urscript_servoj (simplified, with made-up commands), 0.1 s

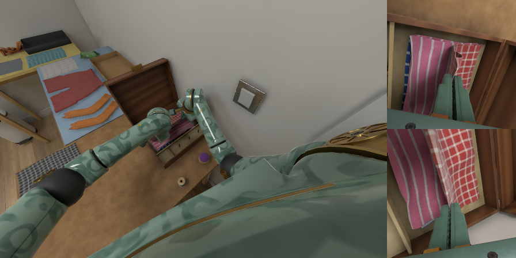R joints 23 -4 -1 94 149 106 -137, 542 -185 85, 42 12 -90, 87 24 44, 2. L joints 58 1 -80 78 61 -108 34, 497 -25 86, 43 12 -89, 86 23 45, 2. Torso joints 393. Base. Camera 112 -32 619, 51 -25 -82, -45 -89 0
right: servoj([0.4072, -0.0783, -0.0227, 1.6359, 2.5941, 1.8431, -2.3870])
right: rq_move(251)
left: servoj([1.0130, 0.0223, -1.4000, 1.3602, 1.0588, -1.8920, 0.5865])
left: rq_move(251)
set_torso([0.393])
set_base([0.000, 0.000, 0.0000])

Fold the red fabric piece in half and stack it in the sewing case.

right: servoj([0.3758, -0.0729, -0.0211, 1.6515, 2.5960, 1.8401, -2.3898])
right: rq_move(255)
left: servoj([0.9935, 0.0197, -1.4020, 1.3594, 1.0634, -1.8856, 0.5888])
left: rq_move(255)
